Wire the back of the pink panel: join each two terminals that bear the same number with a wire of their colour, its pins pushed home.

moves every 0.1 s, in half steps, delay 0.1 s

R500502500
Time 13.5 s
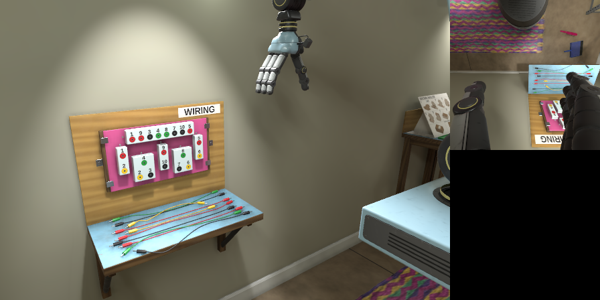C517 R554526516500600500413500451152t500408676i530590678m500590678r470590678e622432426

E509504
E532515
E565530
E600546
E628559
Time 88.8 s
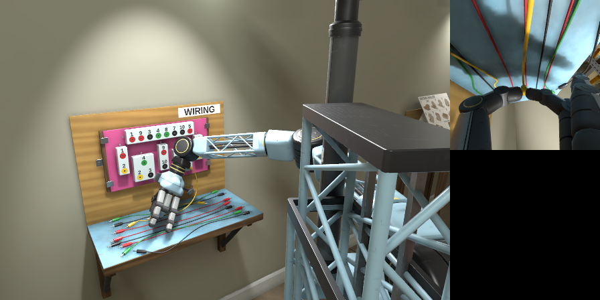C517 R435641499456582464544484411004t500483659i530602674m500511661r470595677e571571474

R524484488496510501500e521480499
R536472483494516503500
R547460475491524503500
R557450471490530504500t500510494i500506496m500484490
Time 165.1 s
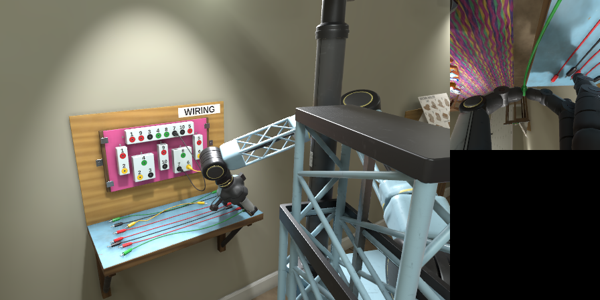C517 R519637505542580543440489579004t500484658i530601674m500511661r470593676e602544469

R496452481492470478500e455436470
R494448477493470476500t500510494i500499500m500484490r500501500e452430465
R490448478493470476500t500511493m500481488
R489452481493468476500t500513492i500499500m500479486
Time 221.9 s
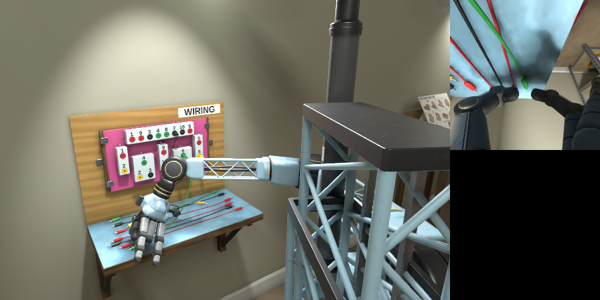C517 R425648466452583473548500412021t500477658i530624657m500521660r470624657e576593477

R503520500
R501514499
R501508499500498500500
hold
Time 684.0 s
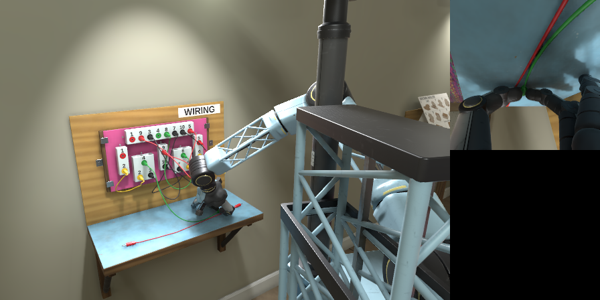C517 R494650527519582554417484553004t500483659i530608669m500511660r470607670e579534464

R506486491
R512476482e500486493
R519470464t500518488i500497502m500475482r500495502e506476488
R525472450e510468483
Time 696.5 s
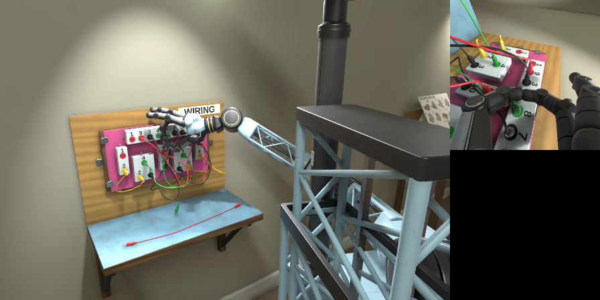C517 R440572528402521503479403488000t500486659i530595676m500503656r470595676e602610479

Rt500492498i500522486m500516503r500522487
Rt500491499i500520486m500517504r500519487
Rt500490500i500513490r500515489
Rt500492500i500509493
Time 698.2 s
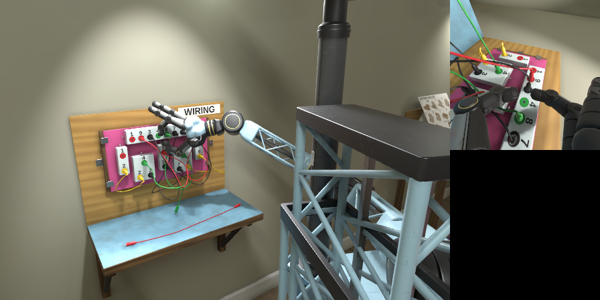C517 R441574523402521503479403488020t500477657i530625657m500520660r470625657e605610478

hold
R506498495
R511494492e491498501
R521488488
R526484481
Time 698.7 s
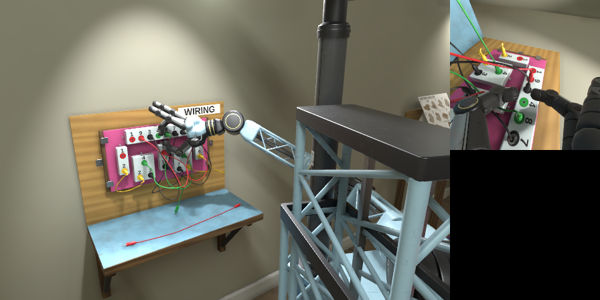C517 R442574522402521503479403488020t500477657i530625657m500520660r470625657e606610478

R536478474502498496500
R540476466504494492500
R543474464506490488500e514460502
R545474463510486483500e507458503
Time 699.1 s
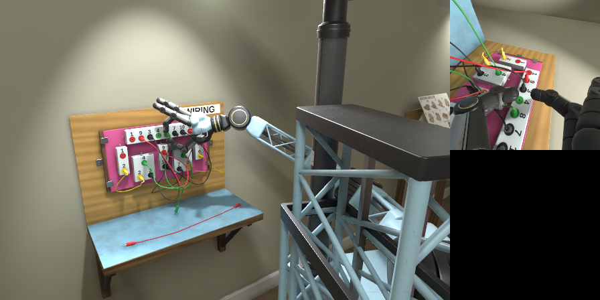C517 R448570518403523502477404486020t500477657i530625657m500520660r470625657e612607478

R545476463514482478500
R545476463516480474500
R544478461515478472500
R542480460515478469500e482422503
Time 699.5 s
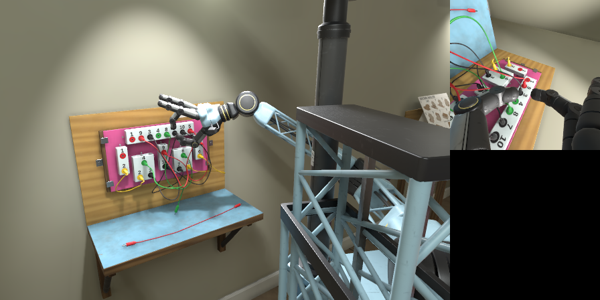C517 R456565510407536494466409475020t500477657i530625657m500520660r470625657e616598478

R540484464519478472500
R535488467520478473500
R532496469522478476500
R527502473525478480500
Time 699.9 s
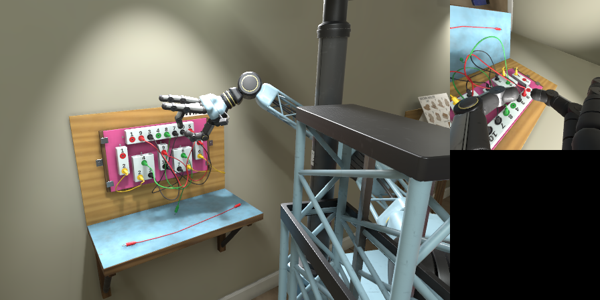C517 R465562502417554487455421458020t500477657i530625657m500520660r470625657e617585477

R524510475527478483500e480464500
R521516478528478485500e478474501
R518518477529478486500
R519518479529480486500
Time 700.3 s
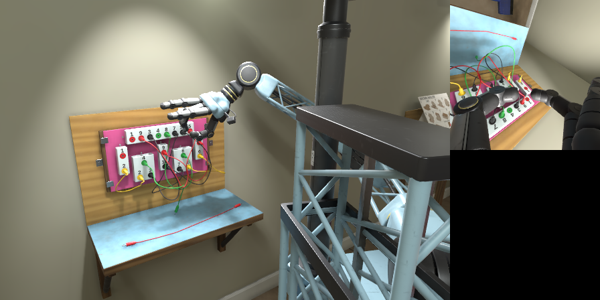C517 R470563497427567487454437437020t500477657i530625657m500520660r470625657e617578477

R520516480529480486500
R521516478531478485500e490472497
R519518479532478487500e489478498
R519518479531478488500
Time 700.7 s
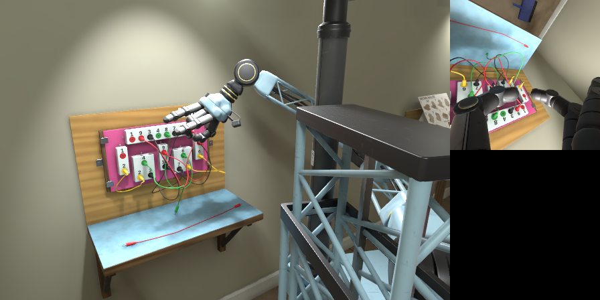C517 R473567493435576492460457419020t500477657i530625657m500520660r470625657e618573476

R519518479529480486500
R518518480529480486500
R513522481530478491500e492484499
R509526486530476493500e491496501
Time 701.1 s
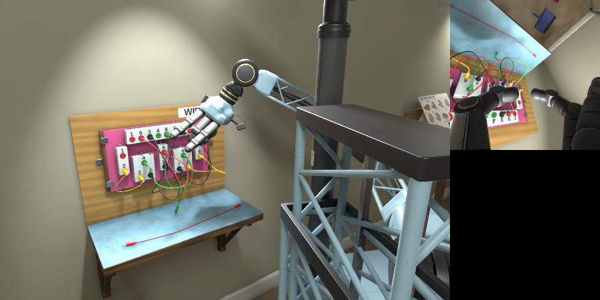C517 R477571489443582500470479407020t500477657i530625657m500520660r470625657e620569474

R505532489529476496500e490502503
R501534492529476496500e492506503
R496538495529476499500e494516505
R493540497528474502500e492522506
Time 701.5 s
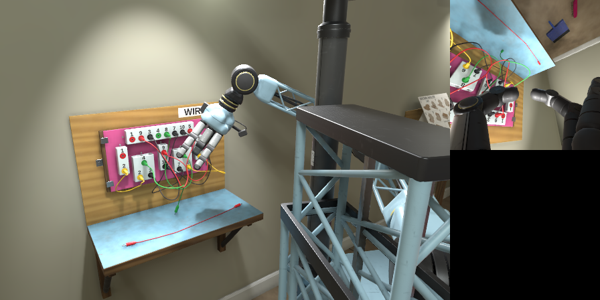C517 R478576487445583508486501401020t500477657i530625657m500520660r470625657e622570474

R492542499527474503500e495528506
R493538500527476503500e496524505
R494534499524480502500e494522505
R496528498518484502500e489520505
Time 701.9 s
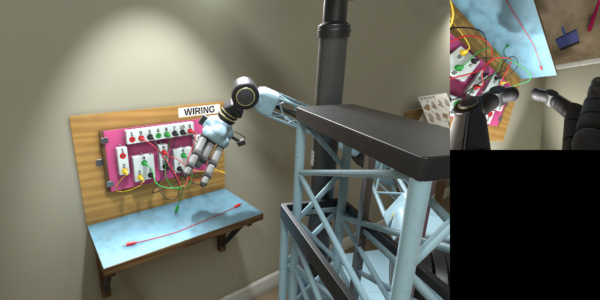C517 R476584487442580514504520402020t500477657i530625657m500520660r470625657e624576475

R497520500513488501500e486512505
R500512500508492501500e488504504
hold
R503502500
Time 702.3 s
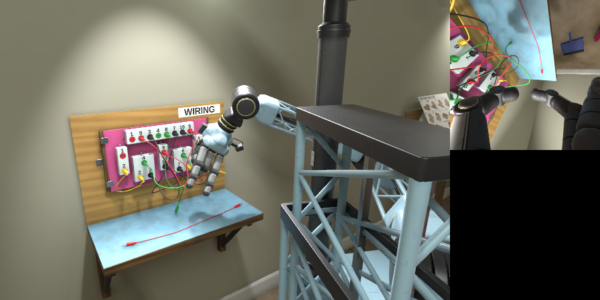C517 R474588487440578517513531406020t500477657i530625657m500520660r470625657e625580475

hold
hold
R500504500500496500500t500498500m500502500
R497510502502492499500m500503500
R489520505503482498500
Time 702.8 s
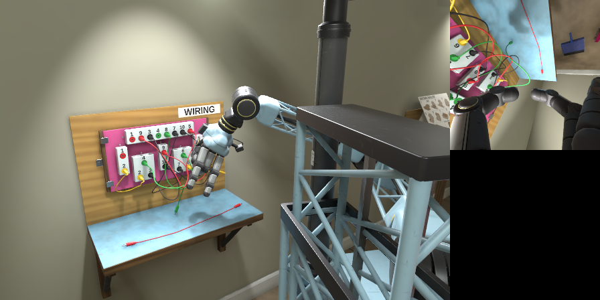C517 R474589487440578517514531406021t500477657i530625657m500521660r470625657e625581475

R483526507505474496500e461518511
R478532511504468495500t500499500e455526513
R475536510504464495500e446532514
R475536510504464495500
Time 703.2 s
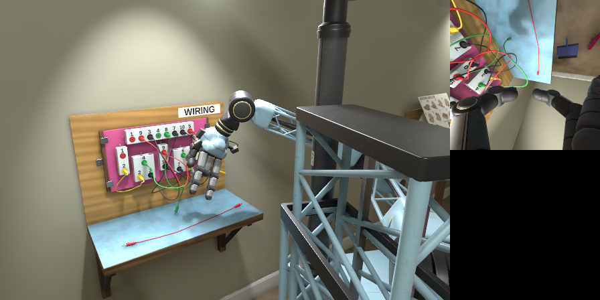C517 R471593488440579509530533410025t500475657i530625657m500523660r470625657e621585476

R479532508505468496500
R485522506505478496500
R494512505503488498500
R498506501502494499500
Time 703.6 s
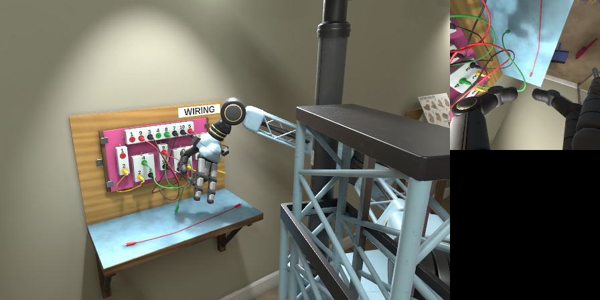C517 R466600490441581498550534420025t500475657i530625657m500523660r470625657e615590478

R501504502
hold
hold
R500506500
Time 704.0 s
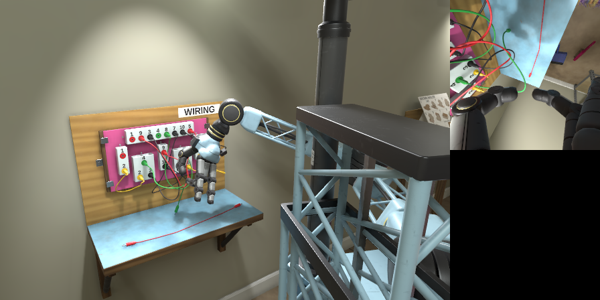C517 R465600490442581497552534422025t500475657i530625657m500523660r470625657e613590478

R494512499e478506504
R489522498e469512505
R482528498
R479534498
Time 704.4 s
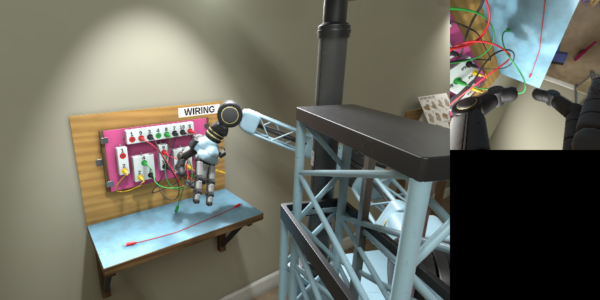C517 R464603490442581497552534422025t500475657i530625657m500523660r470625657e612591478

R479536498
R482534498e469514505
R484532499
R488532501
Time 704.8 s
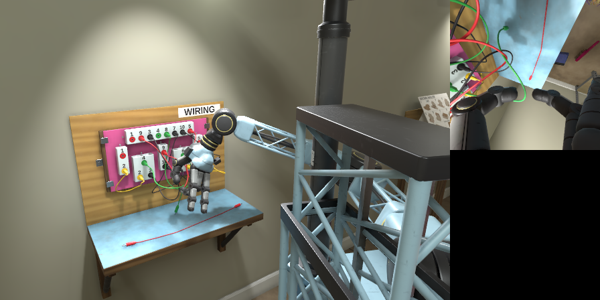C517 R460609490442581497552534422025t500475657i530625657m500523660r470625657e609594479

R492528503
R497520502
R498514501
R500508500e484506502
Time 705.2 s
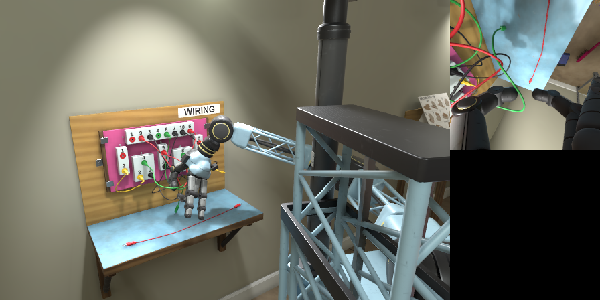C517 R457615490442581497552534422025t500475657i530625657m500523660r470625657e608597479

Re484506502
hold
hold
Rt500502500m500498500
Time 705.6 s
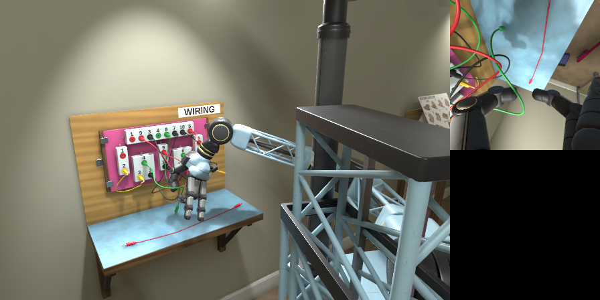C517 R457616490442581497552534422025t500475657i530625657m500523660r470625657e608598479

Rt500505500m500495500
hold
Rm500495500
Rt500503500m500495500
